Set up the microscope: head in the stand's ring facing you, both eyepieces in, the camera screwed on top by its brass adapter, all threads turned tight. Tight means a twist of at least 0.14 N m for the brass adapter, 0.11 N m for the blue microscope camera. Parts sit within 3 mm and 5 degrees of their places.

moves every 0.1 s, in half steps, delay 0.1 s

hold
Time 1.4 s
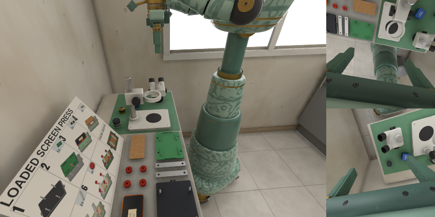C535 R484551502500600500506500400110e556507505 L492539413501600500494500600110e555505385

Re499502511
Re497502526
Re497502534
hold
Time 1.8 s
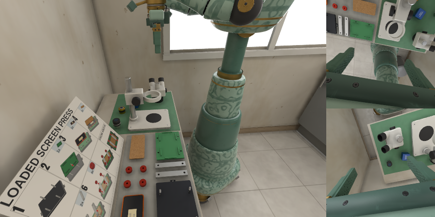C535 R483551502500600500506500400110e555507508 L492539413501600500494500600110e555505385

hold
L502498499
hold
hold
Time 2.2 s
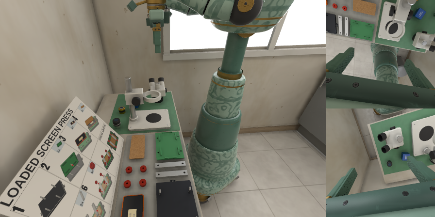C535 R484551502500600500506500400110e555507510 L492539413501600500494500600110e555505386

hold
B500504507
B501511523
B501520540
B501526552
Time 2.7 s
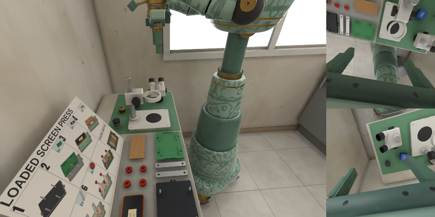C535 R481551496500600499511499401110e552507504 L494539407501600499490501599110e559505379

B501528556
B501524549
R502498506 B500518535
B500508515
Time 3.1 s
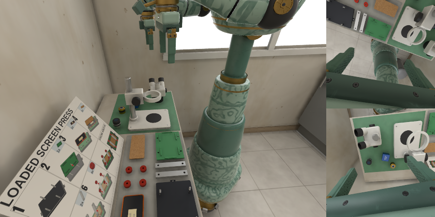C535 R477551469500600500524500403110e546507491 L502540383501600500476500597110e568505368

hold
hold
hold
hold
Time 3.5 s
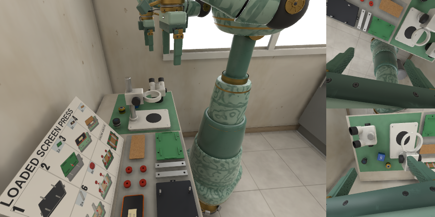C535 R477551466500600500527500404110e546507488 L504539381501600500474501597110e571505366

hold
hold
hold
hold
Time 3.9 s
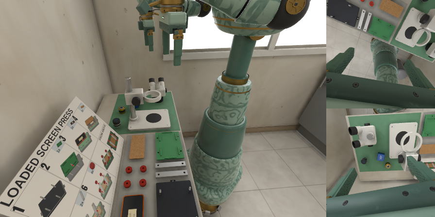C535 R477551465500600500527500404110e546507488 L504539380501600500474500597110e571505366

hold
R502498499500496500462 L505502496
R506494505500476500500 L529512483
R510490512500452500500 L553526468
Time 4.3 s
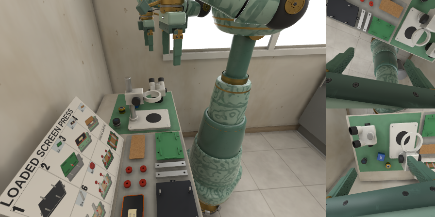C535 R477551466500600500529500404083e546507489 L505540380501600500474500597110e573505365

R511492516500428500500 L580540452
R510494514500410500500 L597550441
R510496514500400500500 L605554438
R510498514500398500500 L607554440
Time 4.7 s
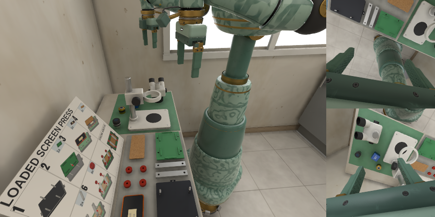C535 R479549468500600500569500428072e545508496 L519547371501600500474500597110e588507357

R510498514500400500500 L607554444
R510498514499398498500 L609556446
R510498514499398498500 L610556447
R509500516500396500500 L615558450
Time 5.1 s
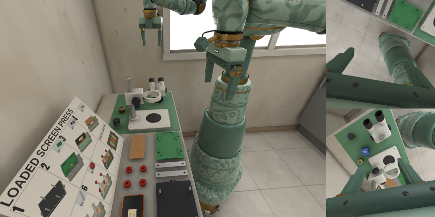C535 R481549471500600500600500494072e542506509 L542559359501600500474500597110e612502347

R508500514500398500500 L616556460
R508500514500398500500e491484542 L613554472
R510502514499398498500e494486537 L596544485
R510502514499398498500e494484537 L574532495
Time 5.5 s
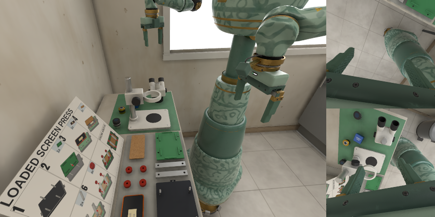C535 R483549474500600501577500564072e539502520 L566570350501600500474500597110e632491342

R508502514498400501500e494482537 L540518501
R508504514498404501500e495484535 L513506502
R510508514500422500500e500488527
R508508512500442500500e502490520
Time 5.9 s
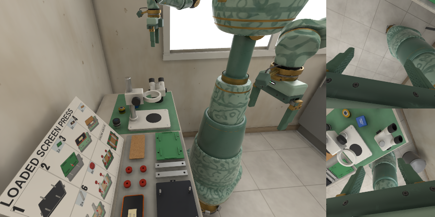C535 R486550478500600500507500600072e538498529 L576575350501600500474500597110e639487343

R506504507500468500500
hold
R500500500
hold
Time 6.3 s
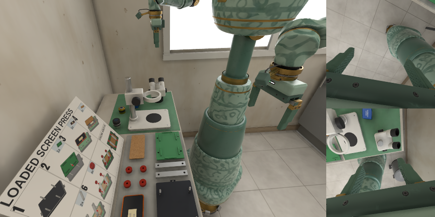C535 R487551479500600500486500599072e538497530 L576575350501600500474500597110e639487343

L500500500
R500504500e492498507 L500506500e503506503
R500514500e482500516 L500516500e502516499
R500526500e477506521 L500526500e501526496
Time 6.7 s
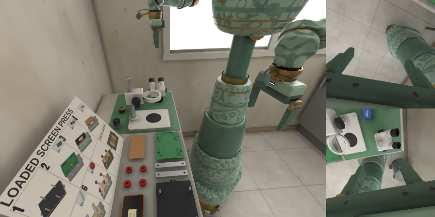C535 R486553479500600500487500599072e536497532 L576577350501600500474500597110e639488343

R500538500e478516519 L500536500e500534492
R500546500e482522516 L500546500e498538494
R500552500e482526511 L500554500e495542497
R502546499e486528508 L500546500e497540497
